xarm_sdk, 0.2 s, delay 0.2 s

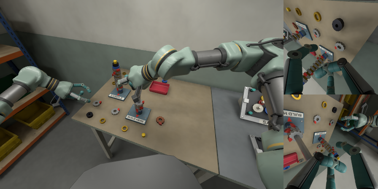R 513 -5 239, 53 53 -67, 47 47 75, 35, tips 0 28 102, 22 12 150, -21 12 150. L 615 230 90, 7 -68 -73, -9 73 -68, 65, tips 0 -28 102, 41 -24 147, -40 -23 147. Base. Head -9 43. Camera 109 -11 553, 72 -11 -68, -15 -99 0
right.set_servo_cartesian([513.4, -4.7, 239.5, 131.8, -0.1, 134.9])
right.set_gripper_position(212)
right.move_thumb(0.0, 28.0, 101.9)
right.move_index(22.3, 11.8, 150.1)
right.move_middle(-20.8, 11.7, 150.2)
left.set_servo_cartesian([614.7, 230.5, 90.3, -137.2, -0.6, -173.3])
left.set_gripper_position(390)
left.move_thumb(0.0, -28.4, 101.9)
left.move_index(40.6, -23.6, 146.8)
left.move_middle(-40.3, -23.2, 146.8)
base.move(0.0, 0.0, 0.0)
head.move(-8.9, 42.8)

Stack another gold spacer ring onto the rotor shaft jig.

right.set_servo_cartesian([522.2, -71.8, 263.4, 131.9, -0.1, 134.9])
right.set_gripper_position(213)
right.move_thumb(0.0, 27.9, 101.3)
right.move_index(22.9, 12.0, 150.2)
right.move_middle(-20.8, 12.2, 149.5)
left.set_servo_cartesian([647.5, 215.4, 35.0, -138.0, -0.2, -175.1])
left.set_gripper_position(391)
left.move_thumb(0.0, -28.0, 102.3)
left.move_index(40.5, -23.0, 146.1)
left.move_middle(-40.5, -23.2, 146.9)
